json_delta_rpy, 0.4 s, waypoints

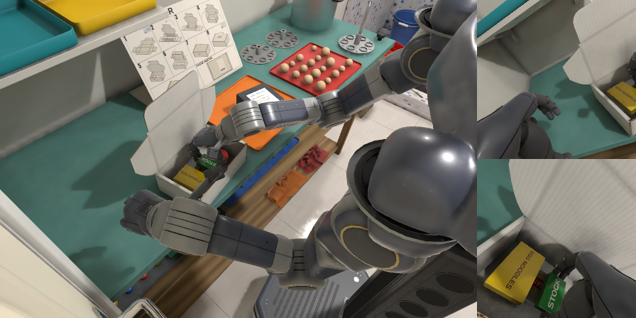R 493 10 867, 0 0 -100, 100 -4 0, 58, tips 15 8 124, 24 81 125, 6 81 125, -10 42 56, -22 42 51. L 442 264 972, 13 -15 -98, -99 3 -14, 62, tips 15 -8 124, 24 -85 125, 7 -85 125, -10 -41 66, -21 -39 59. Base. Camera 149 462 1544, 31 -57 -76, -87 -50 2

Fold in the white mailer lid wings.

{"right": {"position": {"x": 0.0, "y": 0.0, "z": 0.1}, "rotation": {"roll": -0.1, "pitch": -0.1, "yaw": 0.1}, "grip": 0.73, "thumb": {"thumb_x": 0.0, "thumb_y": -3.7, "thumb_z": 0.0}, "index": {"index_x": 0.0, "index_y": 7.8, "index_z": 0.0}, "middle": {"middle_x": 0.0, "middle_y": 8.0, "middle_z": 0.0}, "ring": {"ring_x": 0.0, "ring_y": -1.0, "ring_z": 3.0}, "little": {"little_x": 0.0, "little_y": -1.0, "little_z": 3.0}}, "left": {"position": {"x": -0.1, "y": -0.9, "z": 0.3}, "rotation": {"roll": 0.3, "pitch": 0.0, "yaw": -0.7}, "thumb": {"thumb_x": 0.1, "thumb_y": -0.1, "thumb_z": 0.0}, "index": {"index_x": -0.1, "index_y": 0.0, "index_z": -0.2}, "middle": {"middle_x": 0.0, "middle_y": -0.1, "middle_z": 0.0}, "ring": {"ring_x": 0.0, "ring_y": 0.1, "ring_z": -0.5}, "little": {"little_x": 0.3, "little_y": 0.0, "little_z": 0.2}}, "base": {"forward": 0.2, "left": -0.1, "turn_left": 0.0}}
